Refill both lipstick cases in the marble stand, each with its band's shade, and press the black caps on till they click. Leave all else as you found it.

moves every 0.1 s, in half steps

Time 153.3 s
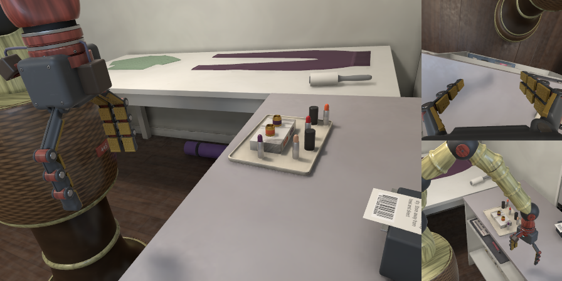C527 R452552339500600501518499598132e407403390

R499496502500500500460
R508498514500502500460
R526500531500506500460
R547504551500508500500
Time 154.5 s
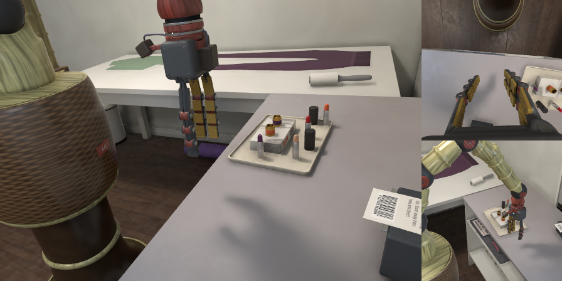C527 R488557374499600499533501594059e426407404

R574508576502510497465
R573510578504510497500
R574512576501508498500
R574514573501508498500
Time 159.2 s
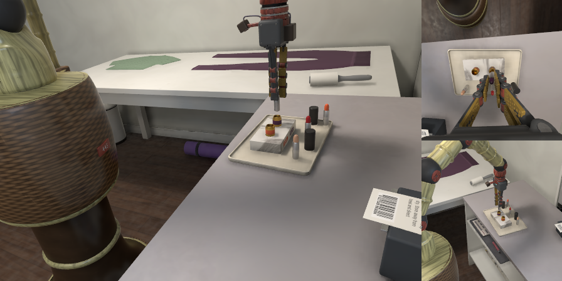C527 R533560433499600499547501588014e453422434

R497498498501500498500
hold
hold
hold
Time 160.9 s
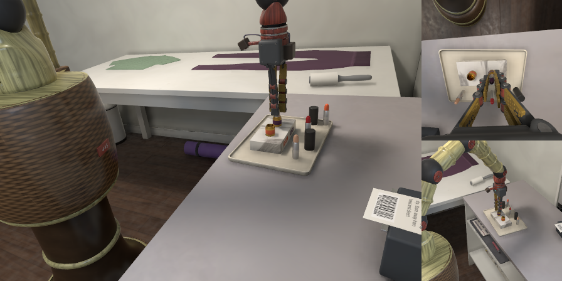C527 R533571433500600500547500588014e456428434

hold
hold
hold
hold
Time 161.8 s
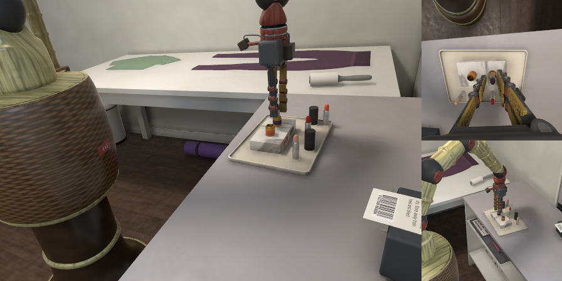C527 R533570433500600500547501588028e456427434

R521434503501512498500
R538434505500516500500
R565450511500516500500
R580476513502516501500
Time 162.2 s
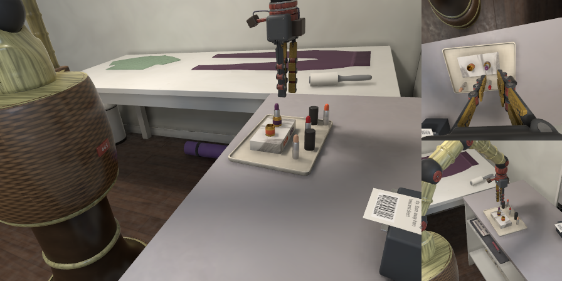C527 R541557435501600500556500583028e456425434

R586500514502516501500
R585512516500516500500
R576522515499516497500
R568530513499518497500
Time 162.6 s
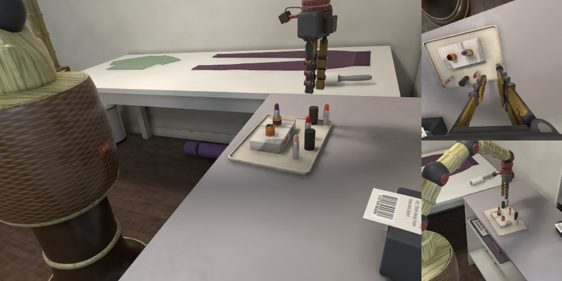C527 R560560438499600500565501576028e467440436

R551534508501518498500
R532534504501514498500
R515524502500510496500
R504512500500506496500
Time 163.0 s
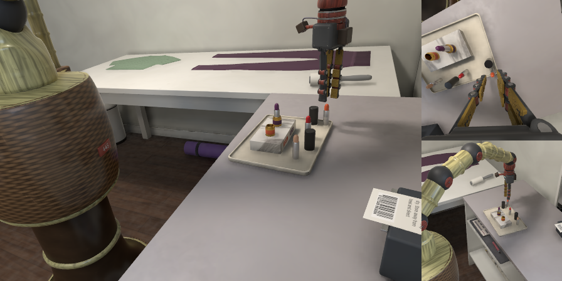C527 R568567439499600500573501568028e473451437

R498504499501504498500
hold
hold
hold
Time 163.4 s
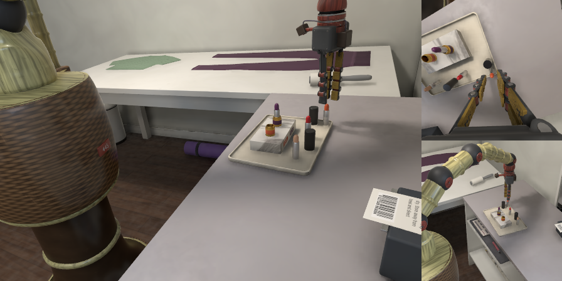C527 R568569439500600500574500567028e473452437

R498510499
R497524498
R497536498
R498534499500500500484
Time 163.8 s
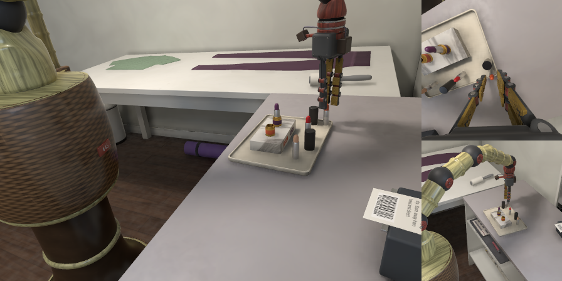C527 R568573439500600500574500567028e474455437

R497526498
R497512498
R497502498
hold
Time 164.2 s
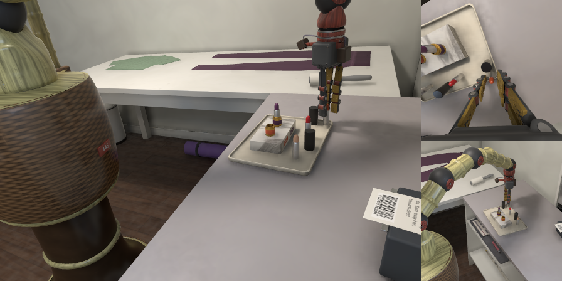C527 R568578439500600500574500567026e475458437

hold
hold
hold
hold
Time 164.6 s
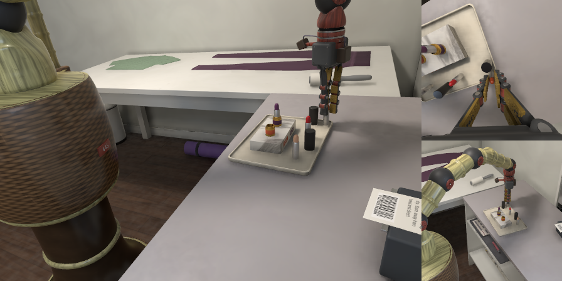C527 R568578439500600500574500567013e475458437

R497472498
R493446496
R476422489
R452420480
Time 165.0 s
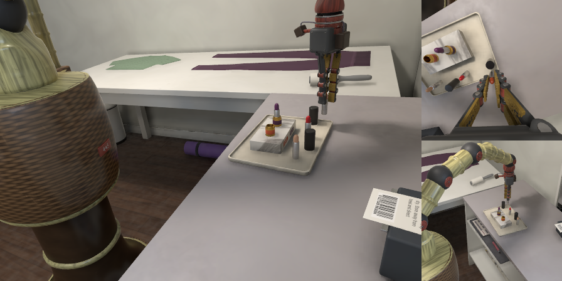C527 R567569439500600500574500567013e472450436

R431432468
R415452459
R405472456
R404480455
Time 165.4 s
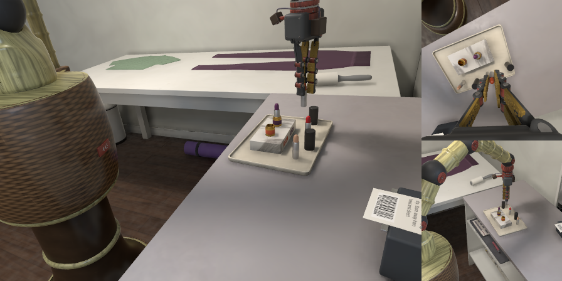C527 R548558430501600500574499567013e461431432

R403488457
R407492457
R420500462
R439506470
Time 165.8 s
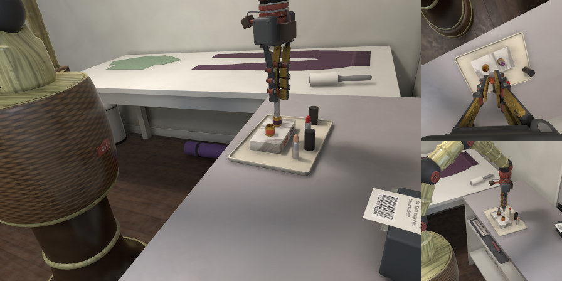C527 R530558422501600500574499567013e450420428

R461512483
R480512491
R491508495
R495504497
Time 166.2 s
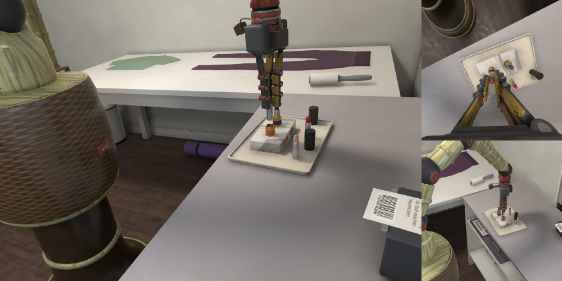C527 R526561420500600500574500567013e449419427

hold
hold
hold
R498504499
R498512499
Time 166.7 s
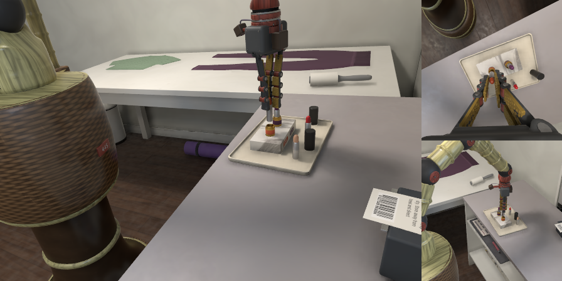C527 R526562420500600500574500567013e449420427

R498516499
R498518499
R498524499
R498528499
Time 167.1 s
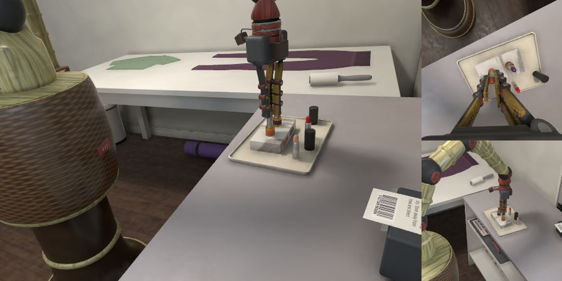C527 R526567420499600500574500567013e451423427

R498526499
R497520498
R497510498
hold
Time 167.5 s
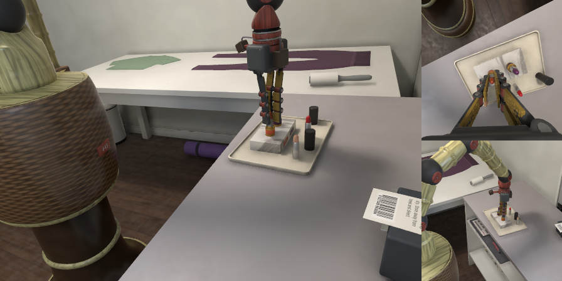C527 R526571420500600500574500567013e453425427

hold
R498500499500500500515
hold
hold
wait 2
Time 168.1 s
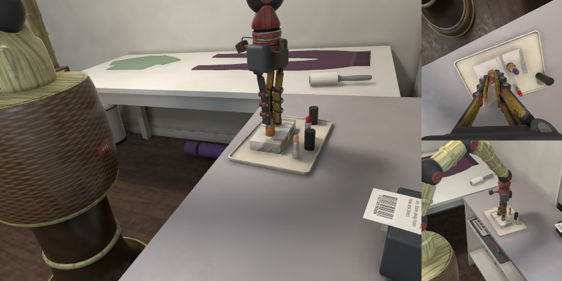C527 R526571420499600500574501567016e453426427

hold
hold
hold
hold
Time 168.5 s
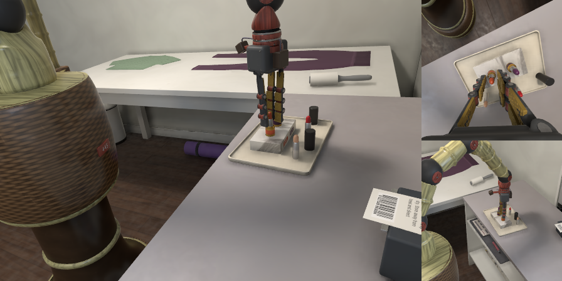C527 R526571420500600500574500567028e453426427

hold
R498476499501500498510
R499454497501502498500
R516436488500504500500
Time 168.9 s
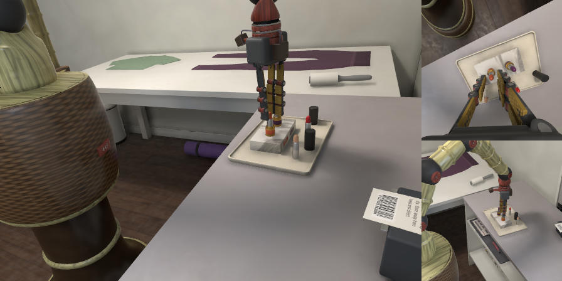C527 R526567420501600500575500567029e451423427

R532440479499504502500
R556468470500506500500
R566504464500506500500
R566532464500506500500
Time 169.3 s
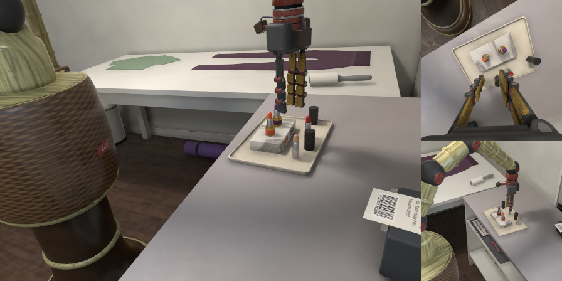C527 R539561413500600500577500563038e455426424

R559540469500506500500
R540540477501506498500
R528534483499504497500
R512522491499504497500
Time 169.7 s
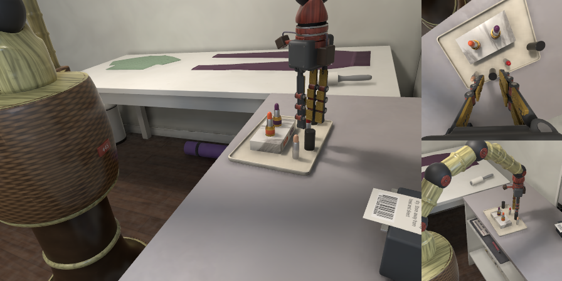C527 R548570409499600500580501560039e463437421

R505512496
hold
R498500499
hold
hold
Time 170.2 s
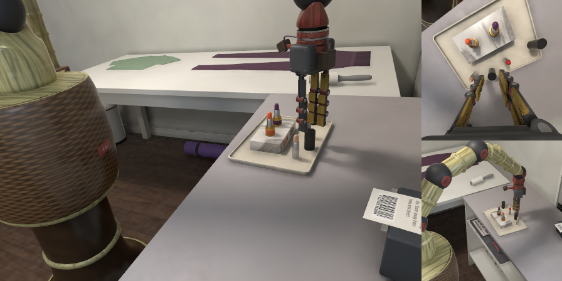C527 R548572409500600500580500560038e464439421

R498510499
R498524499
R498536499
R500534500500500500461
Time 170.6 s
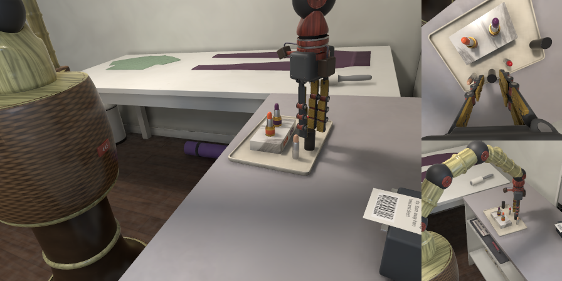C527 R548577409500600500580500560039e465442420

R497524501
R497512498
R497504498
hold
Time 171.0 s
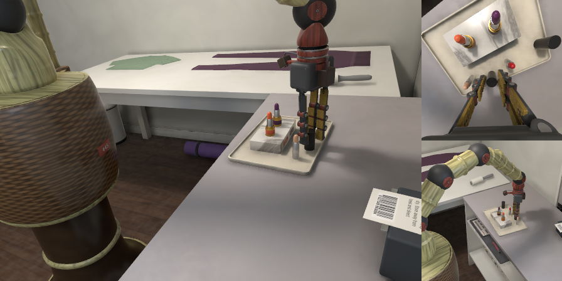C527 R548581409500600500580500560028e466445420

hold
hold
hold
hold
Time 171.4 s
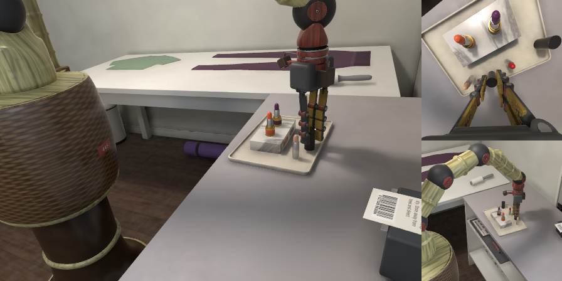C527 R548581409500600500580500560023e466445420

R498476499
R493454501
R479436509
R459432516
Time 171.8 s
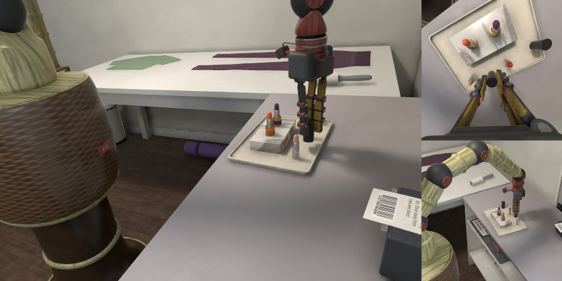C527 R547574410500600500580500560023e463439421

R448432524
R442436525
R441442527
R442448525
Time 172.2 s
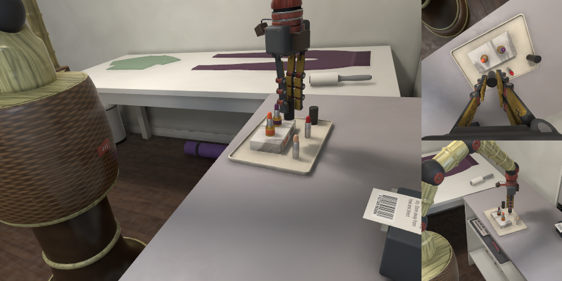C527 R535560415501600500580500560023e453424425

R448460524
R457470519
R471488511
R484502505
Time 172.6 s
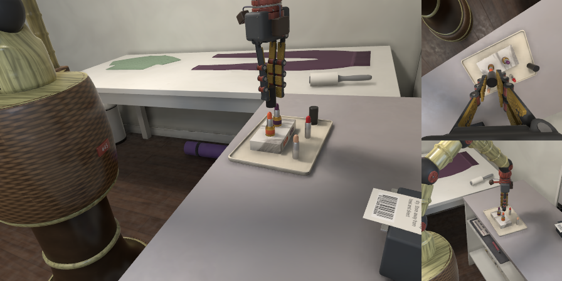C527 R527554420500600500580500560023e446417427

R491506500
R497502498
R497498498
hold
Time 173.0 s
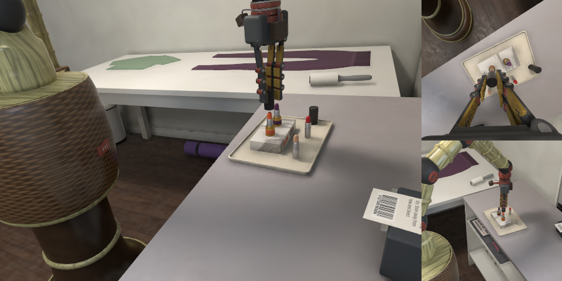C527 R526556420500600500580500560023e447417427

hold
hold
R498510499
R498524499
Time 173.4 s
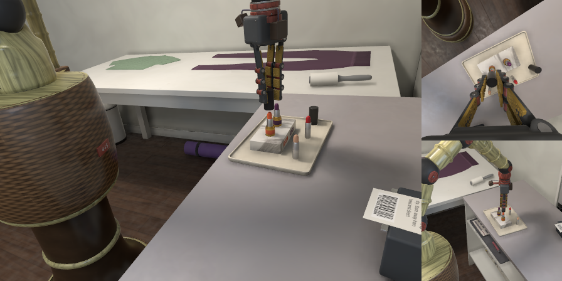C527 R526557420500600500580500560023e447417427

R498536499
R500538500
R498534499
R497524498
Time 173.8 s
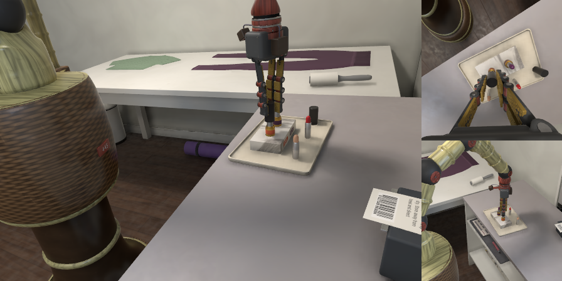C527 R526565420499600500580501560023e451422427

R497516498
R497510498
R498510499
R497512498
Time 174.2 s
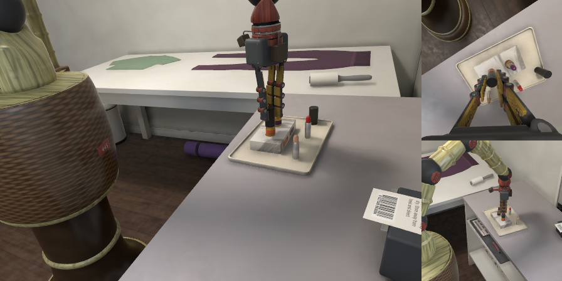C527 R526568420500600500580500560023e452424427

R496514500
hold
hold
hold
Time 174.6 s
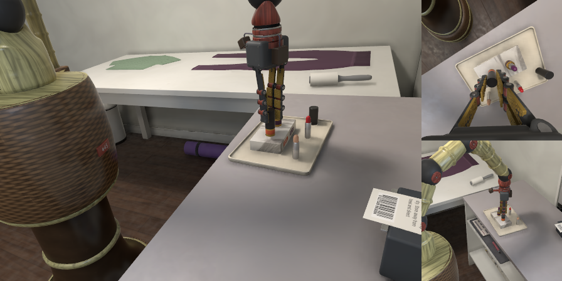C527 R526569420499600500580501560023e452425427

R496508500
R497514498
R497516498
R497514498
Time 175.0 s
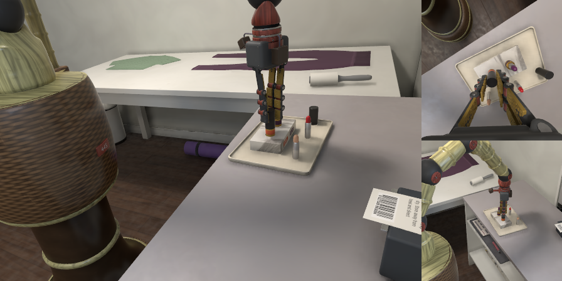C527 R526569420499600500580501560023e453425427

R496506500
R496496500
R496488500
R497484498
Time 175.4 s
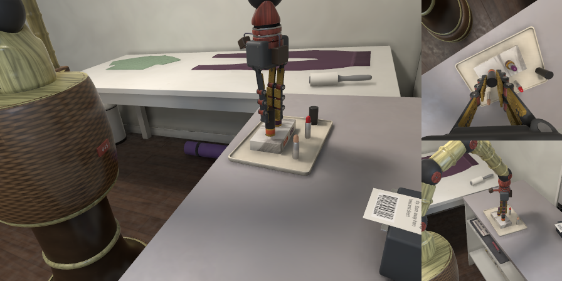C527 R526569420499600500580501560023e452424427

R497482498
hold
hold
hold
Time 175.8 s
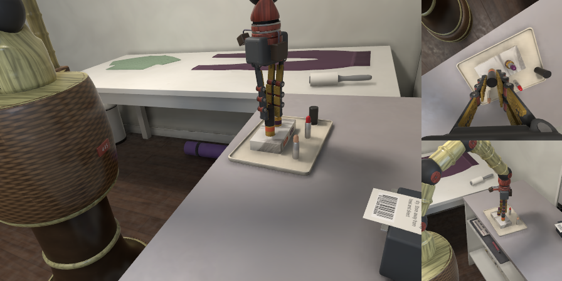C527 R526567420500600500580500560023e451423427

R498502499
R498506499
R498508499
R498506499501500498515
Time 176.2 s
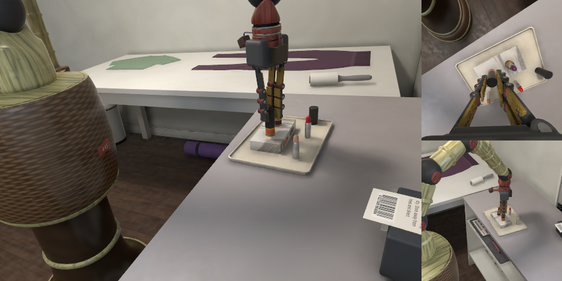C527 R526569420500600500580500560023e452424427

hold
hold
R498500499500500500500
hold
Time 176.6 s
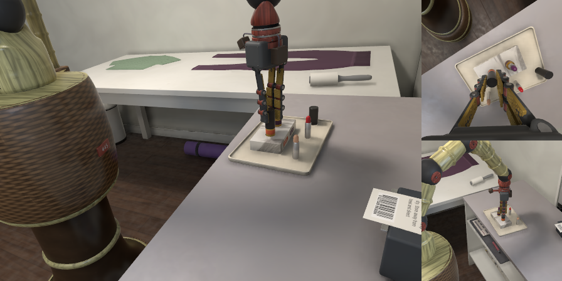C527 R526569420500600500580500560024e452424427

R497498498
hold
hold
R498496499
